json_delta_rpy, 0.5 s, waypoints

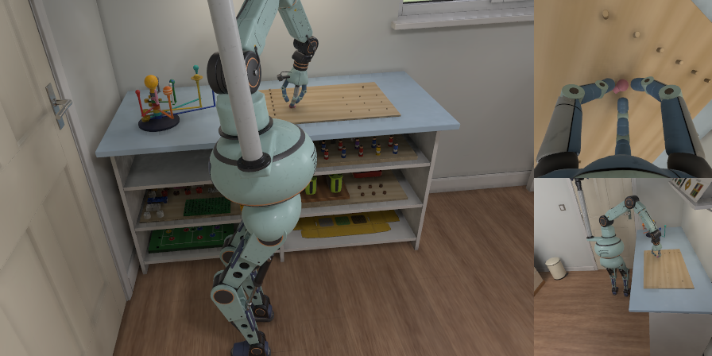R -152 -550 824, 23 -7 -97, 10 -99 9, 28, tips 0 -22 146, 19 11 147, -19 11 147. Base. Camera -240 1150 1536, 11 -83 -54, -99 -10 -5

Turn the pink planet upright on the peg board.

{"arm": {"position": {"x": 13.5, "y": -3.3, "z": -2.4}, "rotation": {"roll": 9.7, "pitch": 28.9, "yaw": 2.3}, "thumb": {"thumb_x": 0.0, "thumb_y": 0.3, "thumb_z": 0.0}, "index": {"index_x": 0.1, "index_y": 0.2, "index_z": 0.0}, "middle": {"middle_x": 0.0, "middle_y": -0.1, "middle_z": 0.1}}, "base": {"forward": -0.2, "left": 0.0, "turn_left": 0.0}}
